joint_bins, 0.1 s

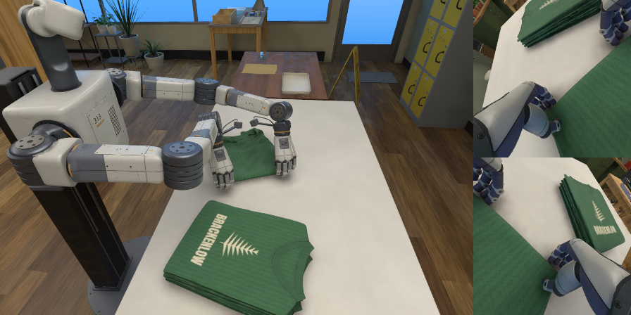R joints 86 1 -101 90 -105 102 -27, 472 53 24, -9 18 -98, 45 -87 -20, 37, tips 15 21 124, 21 72 125, 4 73 125, -12 73 122, -27 75 109. L joints 77 20 -78 49 -83 72 124, 675 119 23, -2 20 -98, -15 97 20, 31, tips 15 -25 124, 21 -71 125, 4 -73 125, -12 -69 122, -28 -71 109. Torso joints 646. Base. Camera 577 -725 711, -6 80 -60, 100 5 -3

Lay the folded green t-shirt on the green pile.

128 128 128 128 128 128 128 97 128 128 128 128 128 128 128 128 128 128 128 128 128 128 128 128 128 128 128 128 128 128 96 128 128 128 128 128 128 128 128 128 128 128 128 128 128 128 128 128 128 128
